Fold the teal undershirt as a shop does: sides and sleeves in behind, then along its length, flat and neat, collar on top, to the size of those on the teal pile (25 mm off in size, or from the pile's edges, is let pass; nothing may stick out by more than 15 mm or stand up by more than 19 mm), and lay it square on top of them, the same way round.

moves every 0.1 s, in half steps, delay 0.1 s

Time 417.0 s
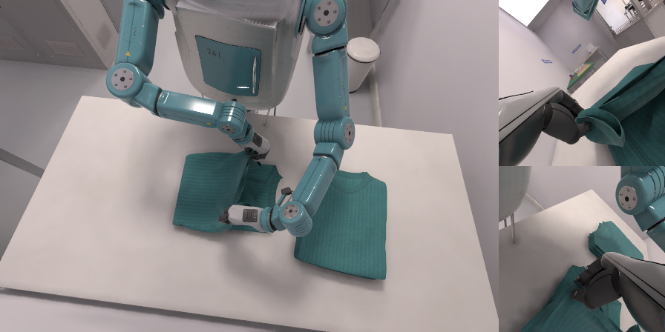C567 R503684340474597505595526482000t517540623i522555625m505554624e423625360 L489685285464593503593536493001t516459622i521443625m504443625e562648340

R518524499e527526507 L518524497499500502500
R516520499501500502500e522514504 L514518498
L508510500501500502500
hold
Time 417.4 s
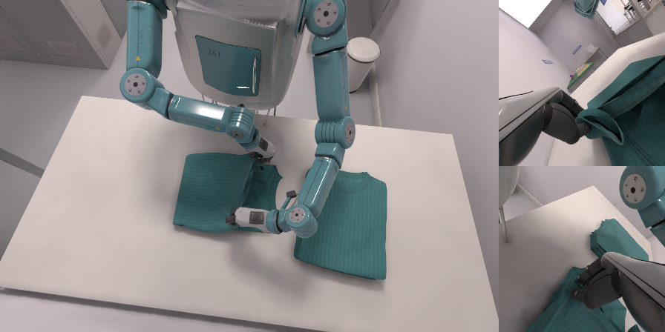C567 R507689340473596505594528482000t517540623i522555625m505554624e429630362 L493690285463593503592537493001t516459622i521443625m504443625e563650341

R500500500
hold
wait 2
R506506500 L506504498
R512512499 L512510499
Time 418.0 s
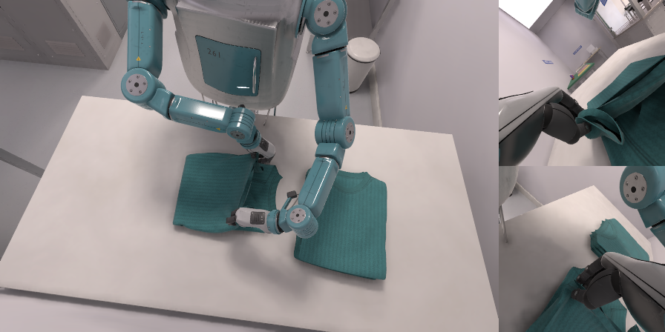C567 R507689340473596505594528482000t517540623i522555625m505554624e429630362 L493690285463593503592538493001t516459622i521443625m504443625e563650341

R518518497 L518516499499500498500
R522522498 L520522498
R527528499e530522510 L522526498
R526530497e534532517 L523526500501500498500
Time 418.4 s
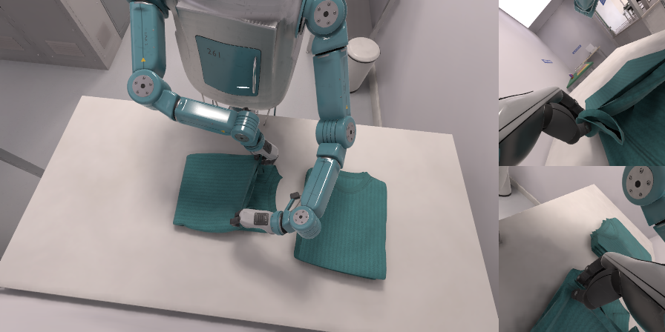C567 R511693339473596505594528482000t517540623i522555625m505554624e435633363 L497693284463593503593537493001t516459622i521443625m504443625e564650342

R527532499 L523528500
R525532499 L522528498499500498500
R522532498 L520526498499500498500
R520528498 L516522499
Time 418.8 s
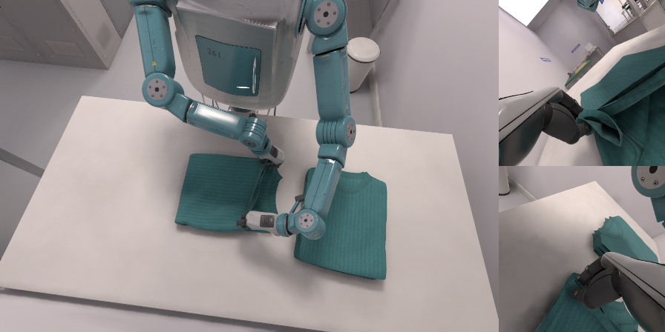C567 R516699339473596506594528482000t517540623i522555625m505554624e441637366 L501699284465593503593536493001t516459622i521443625m504443625e564650342

R516524499 L512520499499500498500
R511518501 L510514499
R506510500 L506508498
hold
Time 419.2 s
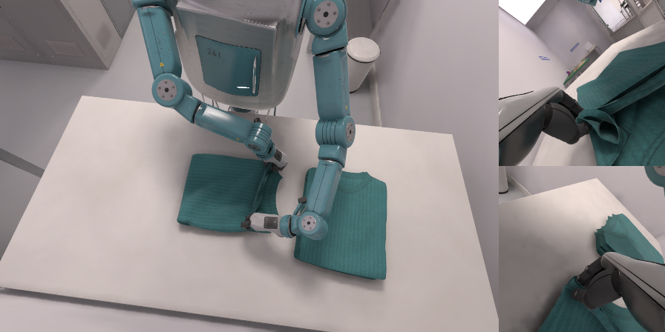C567 R520705339473596505594528482000t517540623i522555625m505554624e446639367 L504703284466594503594535493001t516459622i521443625m504443625e564651342

hold
hold
hold
R502500499499500496500t502524489i497483493m499493497 L502500501501500496500t502479490i499517492m500508496
R504500499498500494500t500510495i498495497m499502499 L506500500500500492500t501495497i500504497m500497499
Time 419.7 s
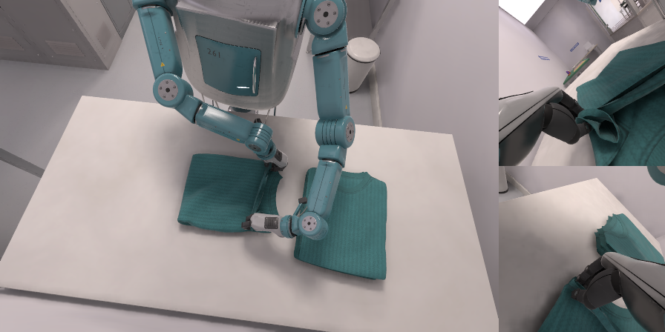C567 R520705338474596505595527482000t516540623i521555625m505554624e445639368 L504703284467594503594533493001t516459622i521443625m504443625e564651342

R504500501498500492500t499490500i500511500m499513501 L508498498499500490500t500518502i500485500m500487500
R504498501498500492500t500480501i502517500m500515501 L508500498499500490500t499530502i500480500m500482500
R504498501500500492500t500477502i501520501m500516501 L506500500500500492500t499532502i500475500m500478500
R504500499500500492500t500486501i501512500m500510500 L506500500500500492500t500517500i500486500m500486500e512492497
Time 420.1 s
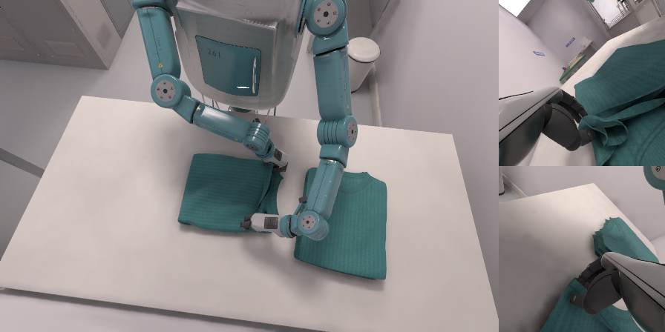C567 R521705339478598504596522482024t515527624i521567625m504567625e444640368 L506703284473596502596527492036t515479624i521427625m504428625e565650342

R504500499498500494500t500495500i500504500 L506500500499500490500t500505500
R506500498498500494500m500502500 L506500498499500490500
R506498500498500492500t500501500 L508500498499500490500i500501500
R504500501500500492500 L508500500500500492500
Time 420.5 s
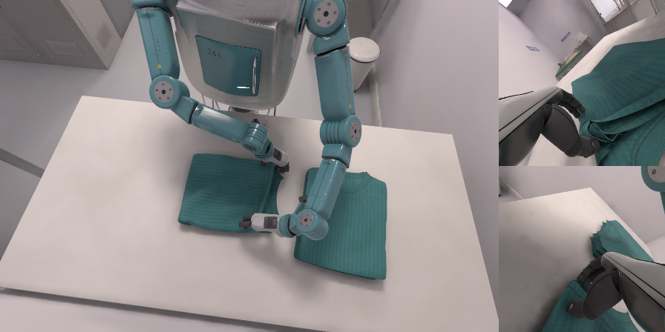C567 R522705338484599503597516482041t515519624i521575625m504574625e442641368 L508703283480598502598520492057t515489624i521417625m504418625e567648341

R504500499500500492500 L506500500500500492500
R504500499498500492500 L506500500499500490500
R504500501498500492500 L506500498499500490500
R504500501500500492500 L506500500500500492500
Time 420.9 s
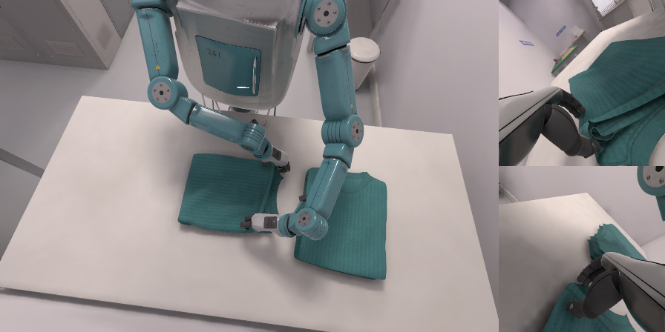C567 R523705338490599502598510482040t515519624i521575625m504574625e440643369 L510703283487599501599513492056t515489624i521418625m504418625e568647340

R506500498500500492500 L508500500500500492500
R504500499498500494500 L508500500499500490500
R504500499498500494500 L506500498499500490500
R504500501498500492500 L506500498499500490500
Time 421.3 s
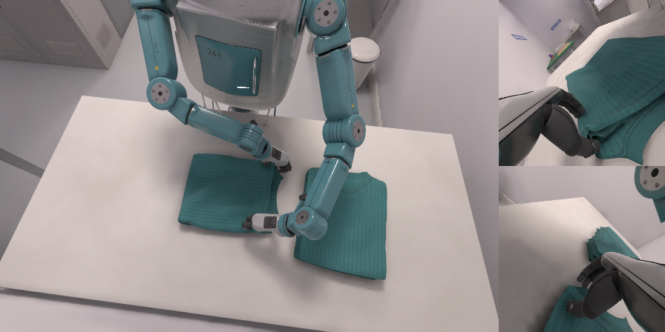C567 R525705338495600501598505481040t515520624i521575625m504574625e439644370 L511704283494600500600506492056t515489624i521418625m504418625e568646340

R504500501500500492500 L506500498500500492500
R504500501500500492500 L506500500500500492500
R504500499 L504500501
L502500499499500498500
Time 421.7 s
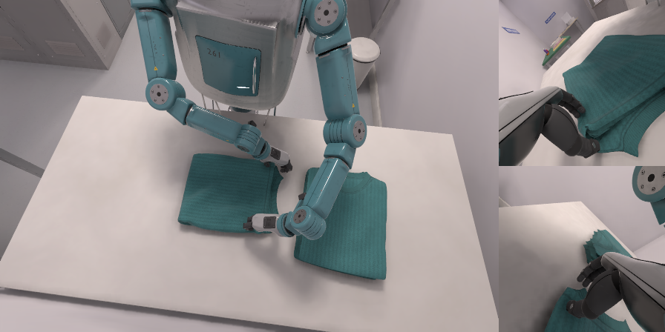C567 R526705338500600500598500481040t515519624i521575625m504574625e438645371 L513703283500600500600500492056t515489624i521418625m504418625e568646339

hold
hold
R500494500t500497500i500503500m500503500 L500496500t500497500i500503500m500502500
R500488500 L502494499t500495500i500505500m500505500
R500484500 L504492499500498500500
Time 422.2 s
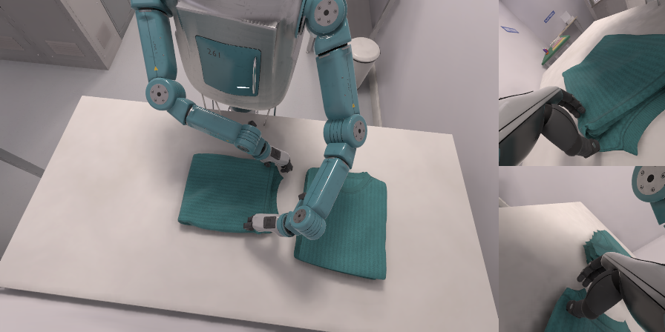C567 R526704338500600500598500482042t515518624i521576625m504576625e438645370 L513703283500600500600500492054t515488624i521419625m504419625e569645339

R500484500 L502490499t500494500i500503500m500501500
R500482500500502500500 L502488501500498500500t500499500i500501500m500501500
R500480500 L504486501t500496500i500503500m500502500
R500478500 L506486500500498500500t500501500i501500500m500501500
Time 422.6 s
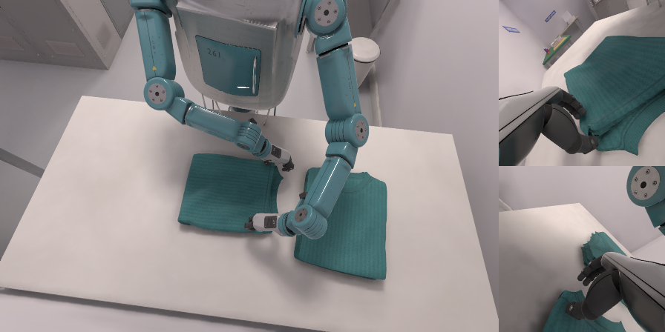C567 R526700338500600500598500481045t515517624i521577625m504577625e437644370 L513701283500600500600500493046t515483624i521423625m504422625e570645340

R500476500 L504484499500498500500i500499500
R500476500500502500500 L504484499500498500500
R500476500500504500500 L504482499500496500500
R493476498500506500500 L504482501
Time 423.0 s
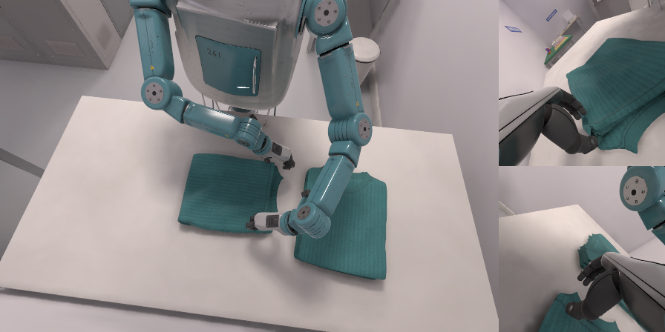C567 R526695338500600500598500480045t515517624i521577625m504577625e436642368 L514697283500600500600500495046t515483624i521423625m504423625e572644340

R485474498500508500500 L504482501500496500500
R472474496500510500500 L501482502500492500500
R459474493500510500500e457488494 L501482502500486500500
R444474493500510500500 L501480502500482500500
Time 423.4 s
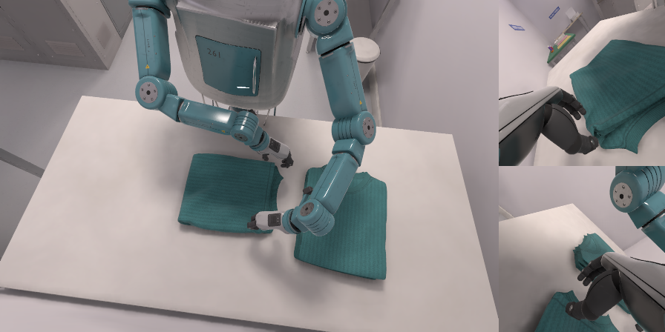C567 R521689337500600500596500473045t515517624i521577625m504577625e429640367 L515693283500600500600500500046t515483624i521423625m504423625e575644341

R433474492500510500500 L501478502500480500500
R422474489502512501500 L501478502500480500500
R415474487502512501500 L501478502500480500500
R408476485500510500500 L501478504501478502500
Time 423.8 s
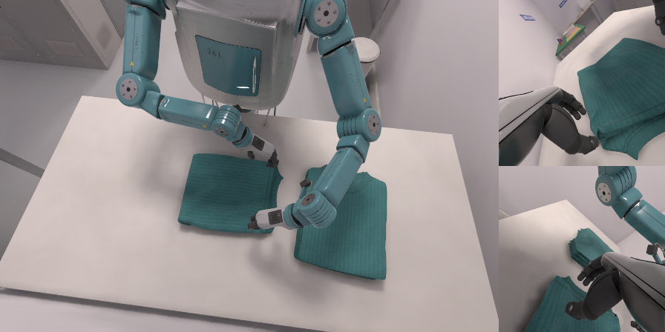C567 R506684335500600500594500466045t515517624i521577625m504577625e414639369 L515689283500600500599500515046t515483624i521423625m504423625e579643342

R403476482500510500500 L501478504501478502500
R401476480500512500500 L501480504500478500500
R401478480502512501500 L501478504500478500500
R405480479502512501500 L501478504500478500500
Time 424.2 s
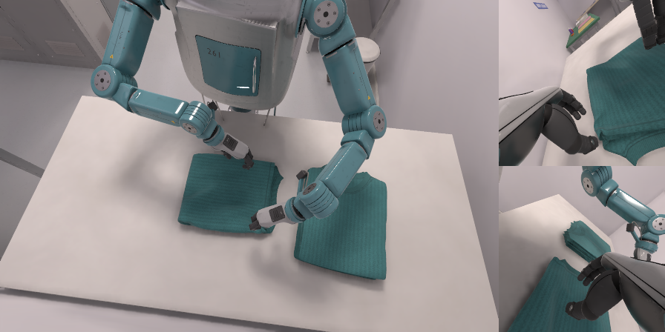C567 R485678332500600499591499458045t515517624i521577625m504577625e397635375 L515684284500600500595500531046t515483624i521423625m504423625e583643345

R410480476500512500500e439474526 L502478506500478500500
R416482474500516500500 L504480505500478500500
R421484472501518502500 L504480505500478500500
R423484472501518502500 L501478504500478500500
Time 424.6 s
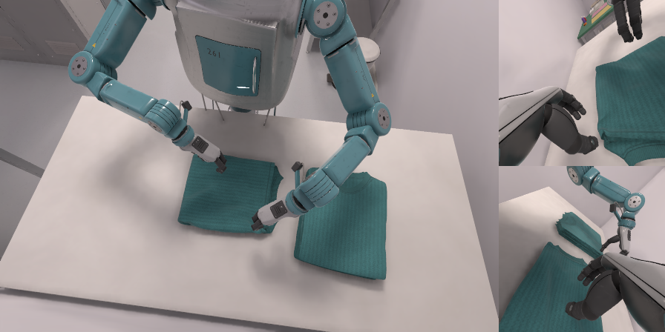C567 R466674327500600500586500448045t515517624i521577625m504577625e386631381 L516679285500600500589500546046t515483624i521423625m504423625e586642346

R422484468500518500500 L502480506500478500500
R422486468500518500500 L502480506500480500500
R424486468500516500500 L502482506500480500500
R428486464500516500500 L502482506500480500500
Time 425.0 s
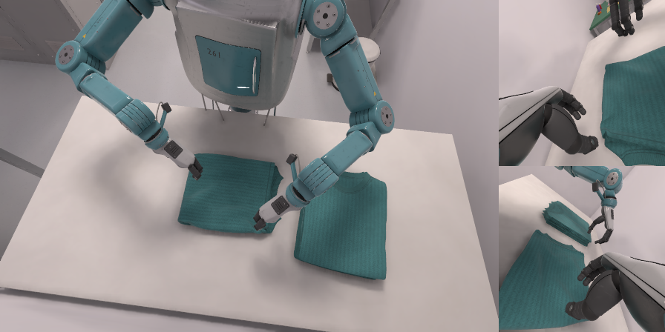C567 R450671321500600500578500438045t515517624i521577625m504577625e379628386 L516675286500600499580500559046t515483624i521423625m504423625e588642347

R429488464500516500500 L502482506502482499500
R430490466501516502500 L501482504500482500500
R432490465501514502500 L501484504500482500500
R436490464500514500500 L502486506500482500500
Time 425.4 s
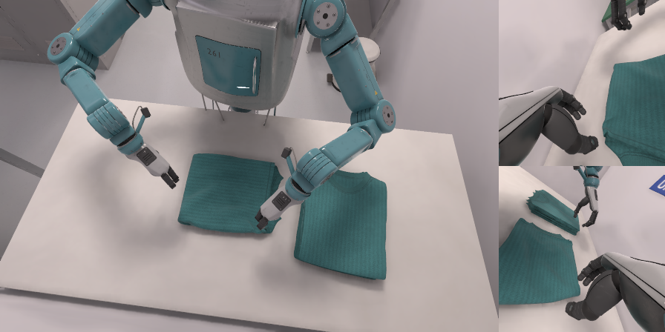C567 R435669314500600500571500429045t515517624i521577625m504577625e375625388 L516671287500600500571500570046t515483624i521423625m504423625e588642347

R440492465500514500500 L502486506500484500500
R443494468500512500500 L502488506500486500500
R448494469498512501500 L501488504500486500500
R452494470498512501500 L501488504500488500500
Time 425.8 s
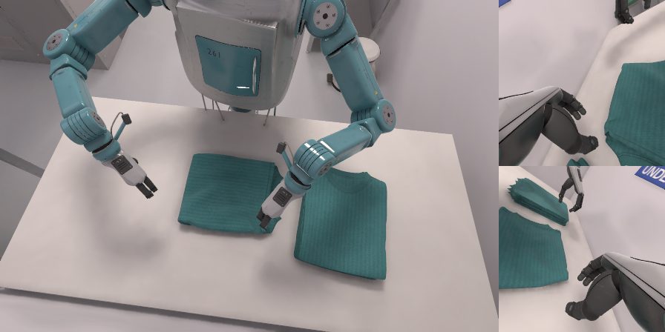C567 R422667307500600500564500423045t515517624i521577625m504577625e374623389 L517668288500600500563500578046t515483624i521423625m504423625e588642347

R455496473501510502500 L499490504500488500500
R459496474501508502500 L501492504500490500500e501494498
R464496475500508500500 L501492504500492500500
R467498480500508500500 L501494504500492500500
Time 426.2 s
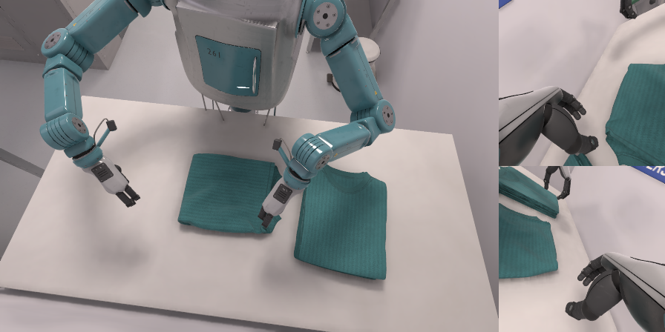C567 R412666301500600500558500419045t515517624i521577625m504577625e375622387 L517666289500600500556500583046t515483624i521423625m504423625e588641347

R473498485 L499494504500492500500
R485498490498502501500
hold
hold
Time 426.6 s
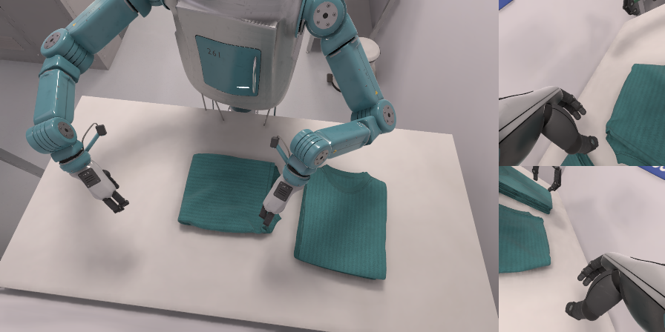C567 R408665298500600500555500417045t515517624i521577625m504577625e376622386 L517665290500600500552500585046t515483624i521423625m504423625e588641347

hold
R499502498 L490502503500496500500
R501504496 L481502505500492500500
R502504493500502500500 L471502508500488500500
